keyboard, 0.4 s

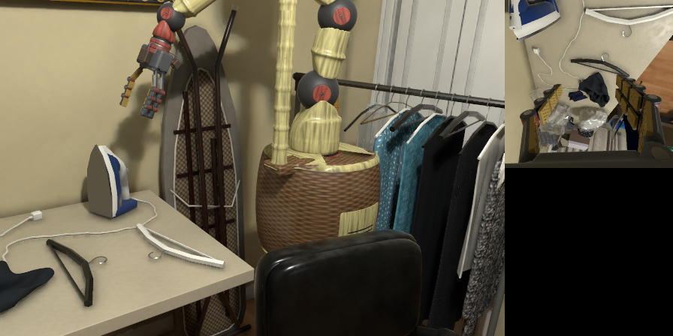R -331 265 1327, -35 91 -22, 77 15 -62, 95. Camera 699, 1 32 95, 100 -4 0

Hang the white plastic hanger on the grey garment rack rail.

> d7 f71 s4 k11 e25 l13
